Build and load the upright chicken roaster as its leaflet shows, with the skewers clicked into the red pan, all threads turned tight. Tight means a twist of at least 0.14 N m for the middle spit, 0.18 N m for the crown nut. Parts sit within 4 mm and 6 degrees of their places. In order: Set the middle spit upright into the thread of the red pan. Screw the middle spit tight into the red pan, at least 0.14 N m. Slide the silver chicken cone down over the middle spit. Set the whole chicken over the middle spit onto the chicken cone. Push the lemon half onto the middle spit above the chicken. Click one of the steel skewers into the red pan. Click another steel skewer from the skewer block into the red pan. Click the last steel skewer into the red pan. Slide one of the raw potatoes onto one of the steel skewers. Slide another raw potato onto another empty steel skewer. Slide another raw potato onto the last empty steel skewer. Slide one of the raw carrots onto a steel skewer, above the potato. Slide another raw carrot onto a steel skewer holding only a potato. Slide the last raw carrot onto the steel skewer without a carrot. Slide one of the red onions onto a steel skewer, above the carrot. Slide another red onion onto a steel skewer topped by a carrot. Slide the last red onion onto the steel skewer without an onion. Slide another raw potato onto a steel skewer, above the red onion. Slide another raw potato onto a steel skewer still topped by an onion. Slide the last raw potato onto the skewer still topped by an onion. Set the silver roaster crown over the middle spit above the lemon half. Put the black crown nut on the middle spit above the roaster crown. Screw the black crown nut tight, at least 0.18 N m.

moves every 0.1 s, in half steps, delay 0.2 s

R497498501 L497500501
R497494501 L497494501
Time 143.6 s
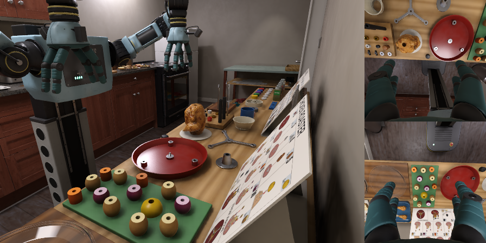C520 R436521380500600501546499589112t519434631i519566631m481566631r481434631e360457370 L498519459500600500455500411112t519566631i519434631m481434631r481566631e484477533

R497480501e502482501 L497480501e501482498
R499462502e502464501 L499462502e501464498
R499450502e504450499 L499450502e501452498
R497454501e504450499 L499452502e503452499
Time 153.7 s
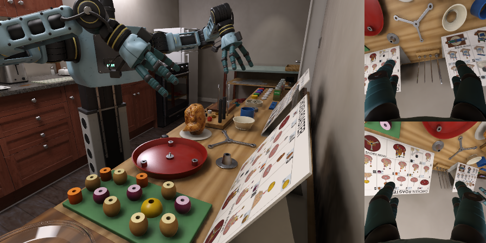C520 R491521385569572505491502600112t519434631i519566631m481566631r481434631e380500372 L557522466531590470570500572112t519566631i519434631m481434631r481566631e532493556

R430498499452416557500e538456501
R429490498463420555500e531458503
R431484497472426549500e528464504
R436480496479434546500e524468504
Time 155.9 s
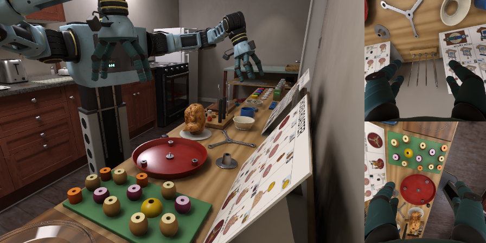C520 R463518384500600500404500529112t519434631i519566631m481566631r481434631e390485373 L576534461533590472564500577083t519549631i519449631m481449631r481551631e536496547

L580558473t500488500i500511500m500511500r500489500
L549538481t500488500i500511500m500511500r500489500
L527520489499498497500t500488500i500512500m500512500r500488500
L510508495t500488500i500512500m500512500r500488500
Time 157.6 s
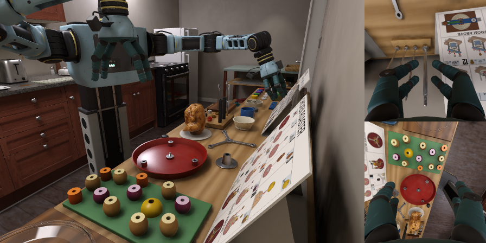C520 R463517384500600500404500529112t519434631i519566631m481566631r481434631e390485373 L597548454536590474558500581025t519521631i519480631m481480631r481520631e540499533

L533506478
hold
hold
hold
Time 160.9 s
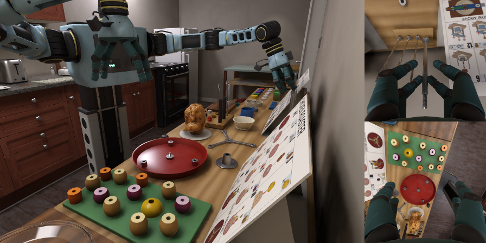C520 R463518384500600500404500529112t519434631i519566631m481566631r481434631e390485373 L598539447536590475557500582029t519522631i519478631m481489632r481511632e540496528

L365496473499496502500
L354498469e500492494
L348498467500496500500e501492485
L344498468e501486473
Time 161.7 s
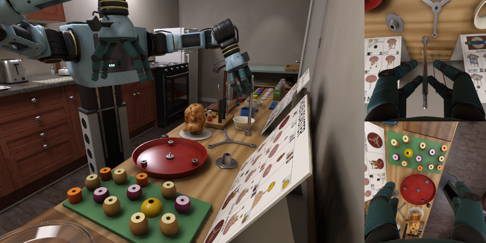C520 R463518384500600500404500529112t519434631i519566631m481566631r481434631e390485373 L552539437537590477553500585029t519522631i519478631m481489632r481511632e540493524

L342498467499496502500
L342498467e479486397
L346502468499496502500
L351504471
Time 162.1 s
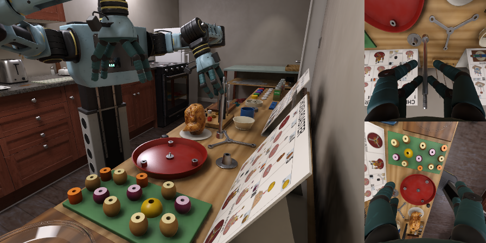C520 R463518384500600500404500529112t519434631i519566631m481566631r481434631e390485373 L525539431538590478551500586029t519522631i519478631m481489632r481511632e538492509

L363508475500498500500
L376510477500498500500
L399512481
L418514486499498502500
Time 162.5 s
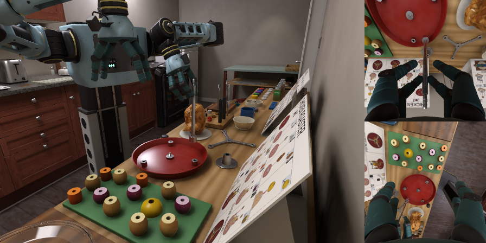C520 R463518384500600500404500529112t519434631i519566631m481566631r481434631e390485373 L500540426538590478550500587029t519522631i519478631m481489632r481511632e531491491

L440514489
L458512493
L475508498
L487506502
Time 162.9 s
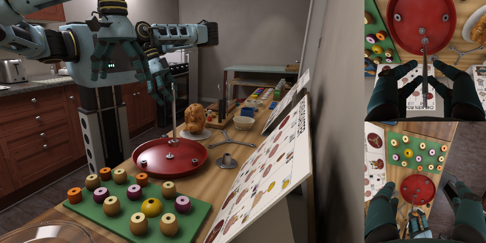C520 R463518384500600500404500529112t519434631i519566631m481566631r481434631e390485373 L487543423538590479549500587029t519522631i519478631m481489632r481511632e525492482

L495502502
hold
hold
hold
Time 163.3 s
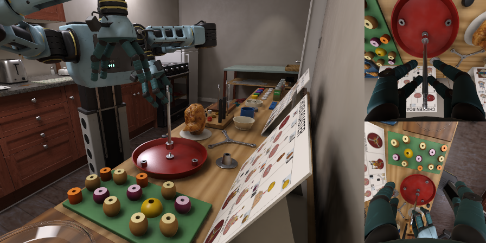C520 R463518384500600500404500529112t519434631i519566631m481566631r481434631e390485373 L484544422538590479549500587029t519522631i519478631m481489632r481511632e524492480

hold
hold
hold
L501498504
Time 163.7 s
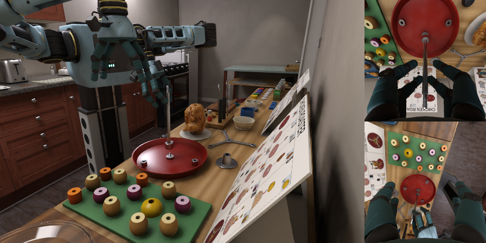C520 R463518384500600500404500529112t519434631i519566631m481566631r481434631e390485373 L484544422538590479549500587029t519522631i519478631m481489632r481511632e524492480

hold
hold
hold
L497504503
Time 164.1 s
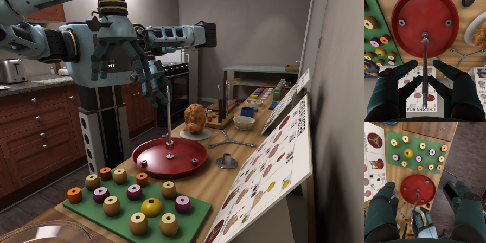C520 R463518384500600500404500529112t519434631i519566631m481566631r481434631e390485373 L485544423538590479549500587029t519522631i519478631m481489632r481511632e524492481

L494512504499500497500
L494518504
L494518504
L497518503
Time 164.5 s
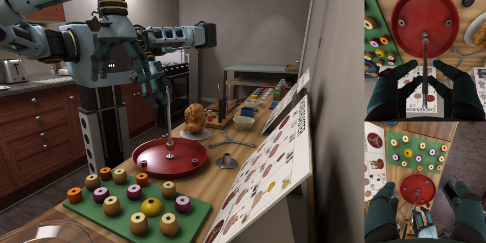C520 R463518384500600500404500529112t519434631i519566631m481566631r481434631e390485373 L484545423538590479549500587029t519522631i519478631m481489632r481511632e524493480

L499516502
L504516501501500503500
L506514500502500505500
hold
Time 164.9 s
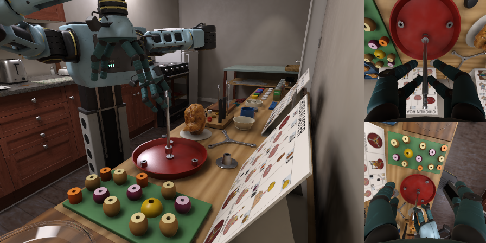C520 R463518384500600500404500529112t519434631i519566631m481566631r481434631e390485373 L484548423539590478549500587029t519522631i519478631m481489632r481511632e524495480

hold
hold
hold
hold
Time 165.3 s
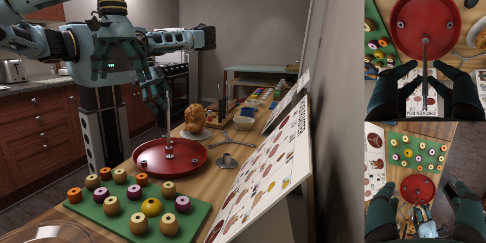C520 R463518384500600500404500529112t519434631i519566631m481566631r481434631e390485373 L484549422538590479549500587029t519522631i519478631m481489631r481511631e524495480

L501510503
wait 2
L501496503502500501500e498490499
L501484503500500500500
L501474503
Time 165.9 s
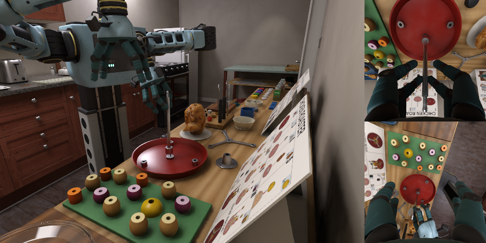C520 R463518384500600500404500529112t519434631i519566631m481566631r481434631e390485373 L484549422538590479549500587029t519522631i519478631m481489631r481511631e524495480

L499466502499500497500
L498472506
hold
hold
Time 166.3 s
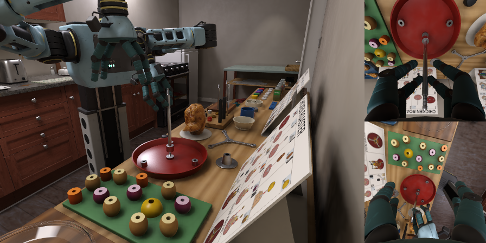C520 R463518384500600500404500529112t519434631i519566631m481566631r481434631e390485373 L485545422538590479549500587029t519522631i519478631m481489632r481511632e524492480

hold
hold
hold
hold
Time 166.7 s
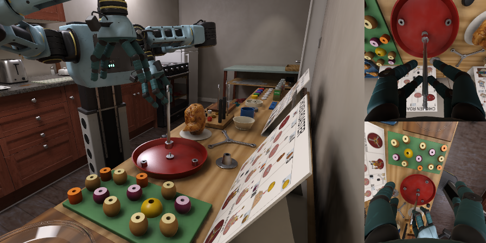C520 R463518384500600500404500529112t519434631i519566631m481566631r481434631e390485373 L485544422539590479549500587029t519522631i519478631m481489632r481511632e524492480

L502504501
L504512499
L505518498497500501500
L504518499
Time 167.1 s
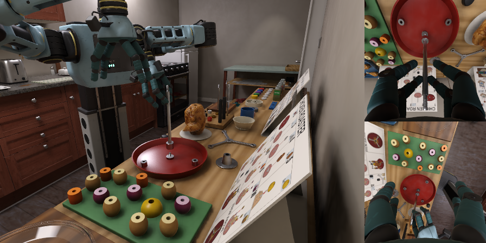C520 R463518384500600500404500529112t519434631i519566631m481566631r481434631e390485373 L485545422539590479549500587029t519522631i519478631m481489632r481511632e524492480

L501518503
L499518504
L496518505499500497500
L492516504499500496500
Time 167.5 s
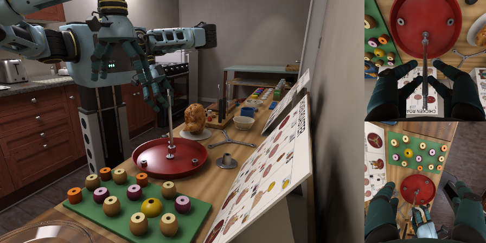C520 R463518384500600500404500529112t519434631i519566631m481566631r481434631e390485373 L485548422538590478549501587029t519522631i519478631m481489632r481511632e524494481

L494514504499500496500
L497512503
hold
hold
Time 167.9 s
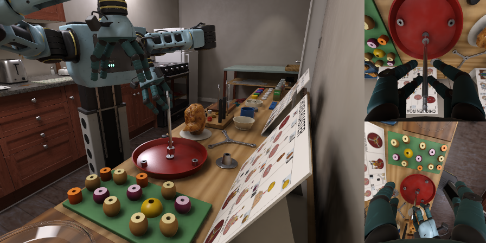C520 R462517384500600500404500529112t519434631i519566631m481566631r481434631e390485373 L484549422541588477549500587029t519522631i519478631m481489631r481511631e523494479

hold
hold
L499496502
L499482502502500505500
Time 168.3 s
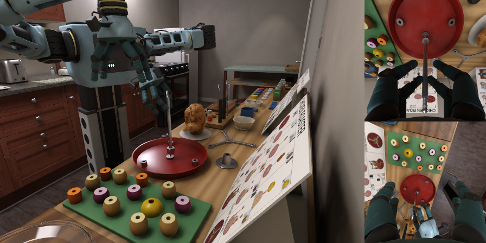C520 R463518384500600500404500529112t519434631i519566631m481566631r481434631e390485373 L484550422541588477549500587029t519522631i519478631m481489631r481511631e523494479

L499470502
L499464502501500504500
L497472503
L499484504
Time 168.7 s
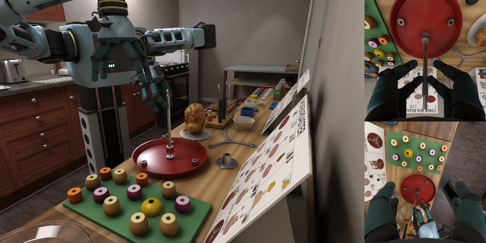C520 R463518384500600500404500529112t519434631i519566631m481566631r481434631e390485373 L484546422539589478549500587029t519522631i519478631m481489632r481511632e524493480

hold
hold
hold
hold
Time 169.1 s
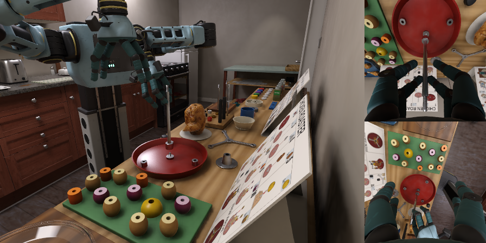C520 R463518384500600500404500529112t519434631i519566631m481566631r481434631e390485373 L484544422538590478549501587029t519522631i519478631m481489632r481511632e524492480

hold
L498506506502500501500
L500516506
L500524506
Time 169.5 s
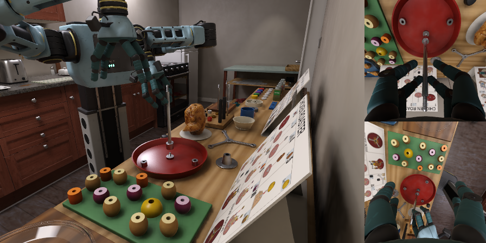C520 R463518384500600500404500529112t519434631i519566631m481566631r481434631e390485373 L484544422538590478549500587029t519522631i519478631m481489632r481511632e524492480

L501524504
L501524504
L499522504
L499514504
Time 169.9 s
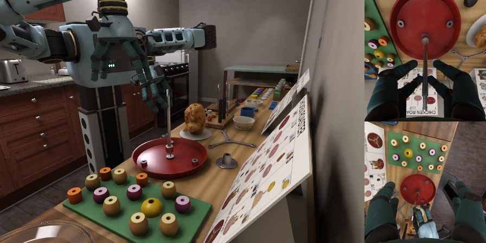C520 R463518384500600500404500529112t519434631i519566631m481566631r481434631e390485373 L484549422538590479549500587029t519522631i519478631m481489632r481511632e524494480

hold
hold
hold
L502498507500520500500
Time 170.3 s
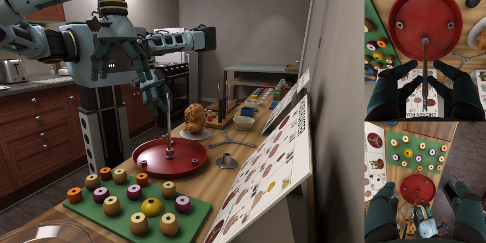C520 R463518384500600500404500529112t519434631i519566631m481566631r481434631e390485373 L484551422538590479549500587029t519522631i519478631m481489632r481511632e524495480

L505498510500544500500
L510498514500574500500e544488562
L515498518500592500500
L517498517500604500500
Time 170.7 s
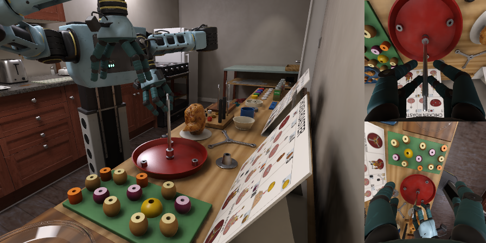C520 R463518384500600500404500529112t519434631i519566631m481566631r481434631e390485373 L485551423533590472566500575029t519522631i519478631m481489632r481511632e528495485

L521498514500608500500
L522498510498608499500
L523498508498608499500
L522498504498608499500
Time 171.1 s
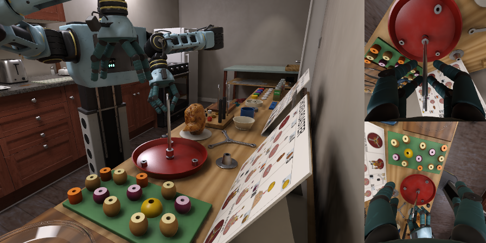C520 R463518384500600500404500529112t519434631i519566631m481566631r481434631e390485373 L488551425510590458598500522029t519523631i519478631m481488632r481511632e536495501

L522498499500608500500
Re500500500 L523498495499608502500e506512530
L522498493499608502500e502516505
L519498490499610502500e498520482
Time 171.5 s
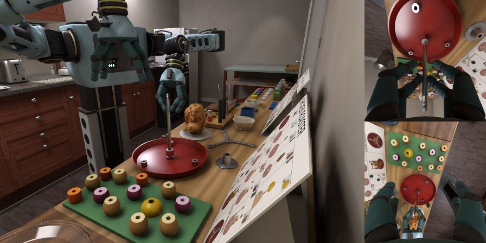C520 R463518384500600500404500529112t519434631i519566631m481566631r481434631e390485373 L491551424483590461591500459029t519523631i519478631m481488632r481511632e539497512

L517498487500610500500e491522459
L514498486499610502500e484518437
L510498484499606502500
L507498487499590502500
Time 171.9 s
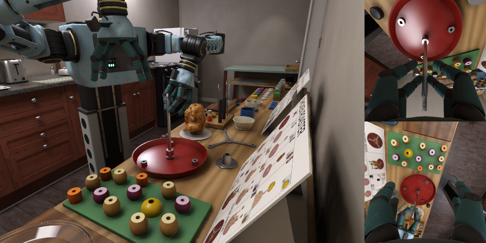C520 R463518384500600500404500529112t519434631i519566631m481566631r481434631e390485373 L493551422462590480548500412029t519523631i519478631m481488632r481511632e538501506

L503498491499570502500
R501498504 L501498496500542500500
hold
hold
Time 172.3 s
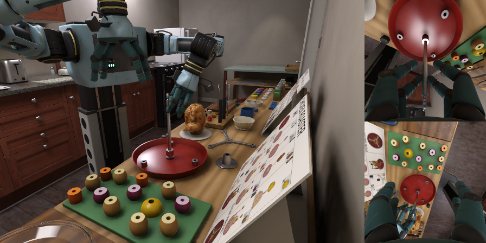C520 R463518384500600500404500529112t519434631i519566631m481566631r481434631e390485373 L494551420456590498504500400029t519523631i519478631m481488632r481511632e534502496

L503496503500502500500
hold
hold
L501498504
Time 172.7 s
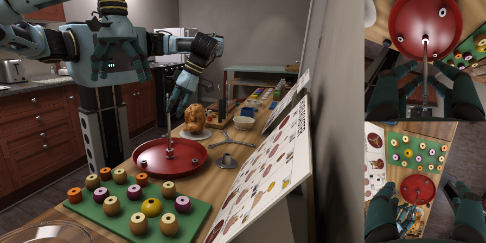C520 R463518384500600500404500529112t519434631i519566631m481566631r481434631e390485373 L494551420457590500501500400029t519523631i519478631m481489632r481511632e534502495

Lm500487500r500513500
Lm500489499r500511499
Lm500490498r500510498
Lm500490499r500510499
Lm500495500r500505500
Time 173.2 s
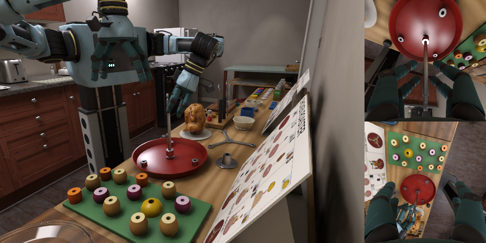C520 R463518384500600500404500529112t519434631i519566631m481566631r481434631e390485373 L494551420457590499501500400029t519523631i519478631m481480631r481521631e534502495

Lm500498501r500502501
L499500502r500499501
Lm500501500
Lr500499500
hold
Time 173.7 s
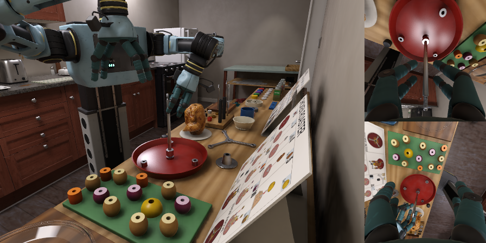C520 R463518384500600500404500529112t519434631i519566631m481566631r481434631e390485373 L494551420456590500501500400029t519523631i519478631m481476631r481524631e534502495

hold
Rt500512500i500488500m500488500r500512500 L530502506499492502500t500506500i500494500m500496500r500504500
R504500508500498500500 L553508512499480502500
R525506532500484500500t500511500i500489500m500489500r500511500 L551520524499458504500t500504500e523506561
R552514563500468500500t500511499i500490499m500490499r500510499 L525530532498438506500e525510579
R577522593500454500500t500511500i500489500m500489500r500511500 L499536538497426508500e524512589
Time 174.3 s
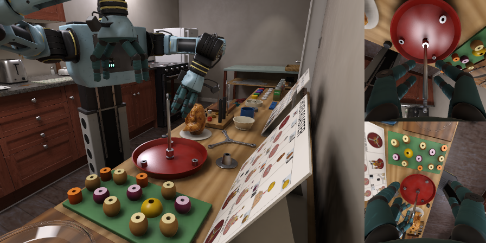C520 R464518385500600500404500527093t519446631i519555632m481555632r481445632e391485374 L500553421456590495512500401039t519528631i519473631m481473631r481527631e536503500

R593526609500446500500t500511500i500489500m500489500r500511500 L487540538497420509500e518512591
R597530615500442500500t500512500i500489500m500488500r500511500 L477540534495418509500
R593532609501444498500t500512500i500489500m500489500r500511500 L472540530495418509500
R574536590501454498500t500512500i500489500m500489500r500511500 L468538525493418508500
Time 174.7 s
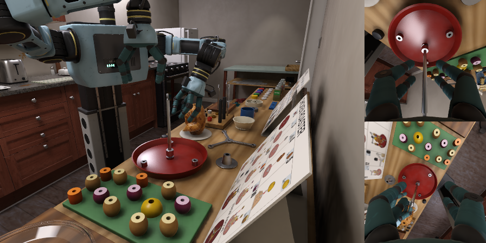C520 R478522401499600500400499498066t519460631i519542631m481542631r481458631e408484377 L500559427459587473555500416040t519528631i519472631m481472631r481528631e540505516

R551538565501466498500t500512500i500488500m500488500r500512500 L465540521491418507500
R529530538501480498500t500507500i500488500m500488500r500512500 L462540518492418506500
R512520519501490496500t500506500i500489500m500493500r500511500 L461540514492418506500
R504508508i500494500m500494500r500506500 L461538507490418503500
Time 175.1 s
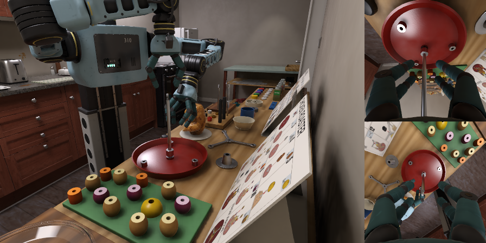C520 R489528414499600500403499475039t519474631i519529632m481529632r481471632e421487382 L495567430475584453588499452040t519528631i519472631m481472631r481528631e540508525

R499502502501498498500t500504499i500495499m500494499r500505499 L461538501489416502500
Rt500510497i500486496m500485496r500514496 L463538495489416500500
Rt500501500i500499500m500499500r500501500 L467536490487416500500
Rt500497501 L469536487488416498500
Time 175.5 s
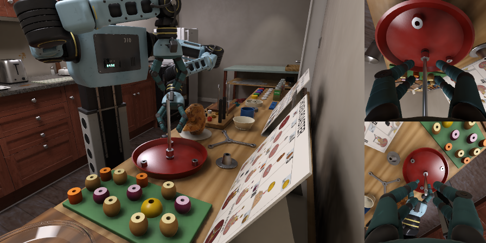C520 R490529415500600500404500473023t519480630i519520630m481520631r481480631e422487382 L489574431499582442600499498040t519528631i519472631m481472631r481528631e538518520

L469538485489416496500
L470540483489414494500
Rm500501500 L473538482491416495500e415578404
Rr500499500 L477534481492424493500
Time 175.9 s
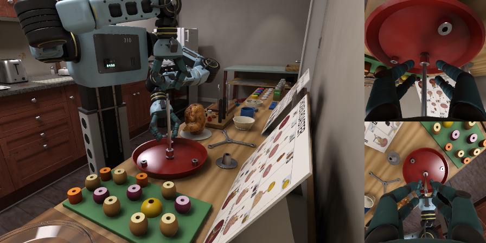C520 R490529415500600500404500473028t519478631i519521631m481522631r481479631e422487382 L485580428529578444589500546040t519528631i519472631m481472631r481528631e528534506

L482528485494438494500
L488518492498460495500
hold
hold
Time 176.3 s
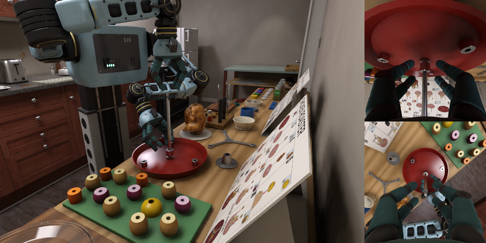C520 R490529415500600500404500473028t519478631i519522631m481522631r481478631e422487382 L482586426551574457565500576040t519528631i519472631m481472631r481528631e516543494

L499500502
hold
hold
hold
hold
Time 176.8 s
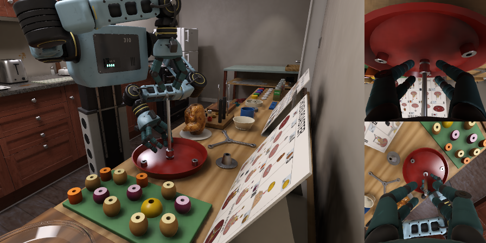C520 R490529415500600501404500473028t519478631i519522631m481522631r481478631e422487382 L482586426552574458563499578040t519528631i519472631m481472631r481528631e514543493

R497498503 L500500500
hold
L498500499
hold
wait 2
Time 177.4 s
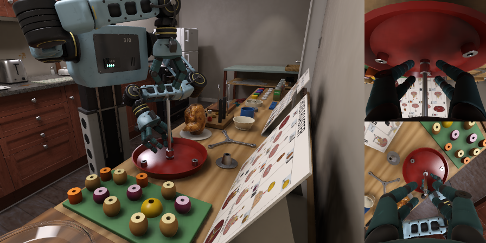C520 R490529415500600500404500473028t519478631i519522631m481522631r481478631e422487382 L482586425552574458563499578040t519528631i519472631m481472631r481528631e514543493

R499528504e497508497
R497558503498500499500e498520495
R495586502e496532492
R495594502
R495590502
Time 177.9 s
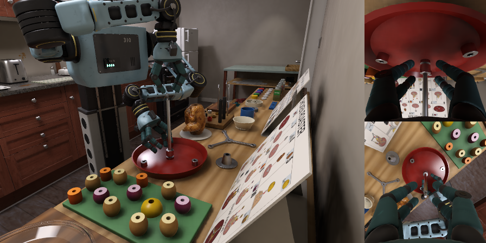C520 R490535415500600500404500473028t519478631i519522631m481522631r481478631e422490381 L482586425552574458563499578040t519528631i519472631m481472631r481528631e514543493

R497578503
R497550503
hold
R497506501
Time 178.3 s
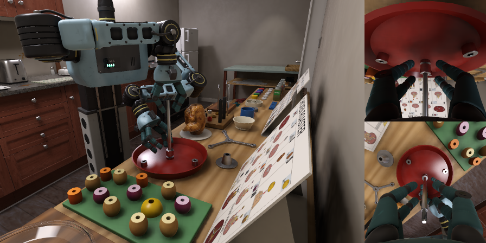C520 R489550415500600500404500473028t519478631i519522631m481522631r481478631e421496380 L482586425552574458563499578040t519528631i519472631m481472631r481528631e514543493

hold
hold
hold
R499498502m500485498r500515498
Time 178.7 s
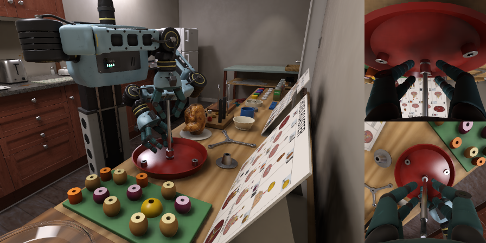C520 R489552415500600500404500473028t519478631i519522631m481522631r481478631e421497380 L482586425552574458563499578040t519528631i519472631m481472631r481528631e514543493

Rm500484498r500516498
Rm500484497r500516497
Rr500517495
Rm500485495r500518493
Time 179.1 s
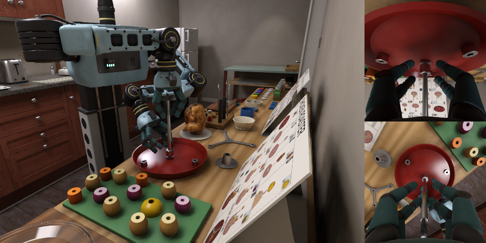C520 R489552415500600500404500473028t519478631i519522631m481511630r481487631e421497380 L482586425552574458563499578040t519528631i519472631m481472631r481528631e514543493

Rm500484494
Rr500517493
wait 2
R493500502500528500500
R489500502500562500500
R482500502500600500500e489498494
